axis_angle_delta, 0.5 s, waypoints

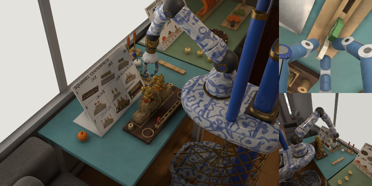R 497 -38 60, 1 17 -99, -2 -98 -17, 25, tips 0 -20 147, 18 10 147, -18 10 147. Base. Camera -260 1208 1320, 39 -60 -70, -84 -54 -1

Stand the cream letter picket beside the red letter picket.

position: 0.0 0.0 0.0; rotation: 0.84 0.03 0.53 0.1; gripper: 0.6; thumb: 0.0 0.9 0.0; index: -0.7 -0.4 0.0; middle: 0.7 -0.4 0.0
